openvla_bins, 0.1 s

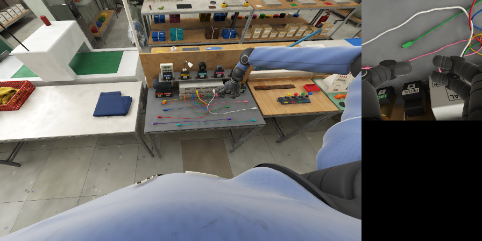R 377 -195 989, 4 41 91, -96 -22 14, 33, tips 0 -28 159, 15 27 160, -15 27 160. Base. Camera 878, -1 -52 -85

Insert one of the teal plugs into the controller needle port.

141 137 123 128 136 141 55 128 128 128 128 128 128 128 128 128 128 128 128
